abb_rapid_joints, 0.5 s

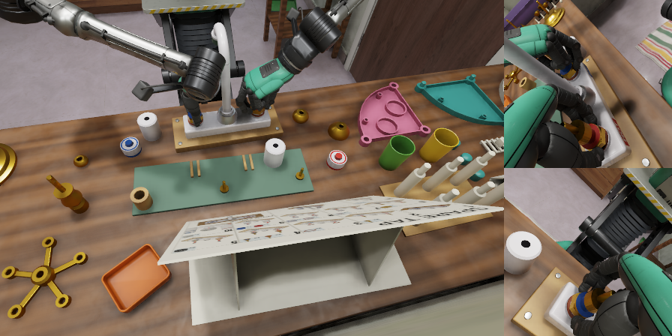R joints 92 19 -99 80 115 -100 -126, 410 -48 833, 0 0 -100, -99 -13 0, 28, tips 16 24 124, 24 68 125, 6 67 125, -9 40 59, -21 41 53. L joints 88 59 -97 114 105 -49 -46, 408 105 833, 0 1 -100, 0 100 0, 29, tips 15 -25 124, 24 -70 125, 6 -68 125, -10 -42 57, -22 -42 51. Torso joints 223. Base. Camera 887 -39 1335, -52 15 -84, 22 98 5
T_ROB_R: MoveAbsJ [91.7,19.1,-99.1,80.2,115.3,-99.6,-125.8], vmax, fine, tool0;
T_ROB_R: g_MoveTo 28.2;
T_ROB_R: Set_thumb [16.3,24.1,124.0];
T_ROB_R: Set_index [23.9,67.7,125.1];
T_ROB_R: Set_middle [6.2,67.0,125.0];
T_ROB_R: Set_ring [-9.4,40.0,58.7];
T_ROB_R: Set_little [-20.8,40.5,52.9];
T_ROB_L: MoveAbsJ [88.5,59.4,-97.4,114.1,104.9,-49.1,-46.2], vmax, fine, tool0;
T_ROB_L: g_MoveTo 28.7;
T_ROB_L: Set_thumb [15.0,-25.2,124.4];
T_ROB_L: Set_index [24.0,-69.7,125.5];
T_ROB_L: Set_middle [6.1,-68.2,124.8];
T_ROB_L: Set_ring [-9.8,-41.7,56.5];
T_ROB_L: Set_little [-22.0,-41.6,51.2];
Set_torso [222.9];
Set_base [0.0,0.0,0.0];

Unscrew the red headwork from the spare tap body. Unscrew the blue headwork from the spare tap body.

T_ROB_R: MoveAbsJ [92.8,15.1,-101.0,79.5,111.2,-104.6,-137.3], vmax, fine, tool0;
T_ROB_R: g_MoveTo 42.3;
T_ROB_R: Set_thumb [16.0,16.4,124.1];
T_ROB_R: Set_index [23.9,75.7,125.2];
T_ROB_R: Set_middle [6.2,76.1,125.2];
T_ROB_R: Set_ring [-9.4,40.1,61.1];
T_ROB_R: Set_little [-20.7,39.6,55.3];
T_ROB_L: MoveAbsJ [91.0,63.0,-101.3,120.4,92.4,-40.9,-23.9], vmax, fine, tool0;
T_ROB_L: g_MoveTo 41.7;
T_ROB_L: Set_thumb [14.8,-17.7,124.3];
T_ROB_L: Set_index [23.9,-76.0,125.4];
T_ROB_L: Set_middle [6.2,-75.9,124.7];
T_ROB_L: Set_ring [-9.8,-40.6,59.0];
T_ROB_L: Set_little [-21.6,-39.6,53.2];
Set_base [0.1,0.1,0.0];
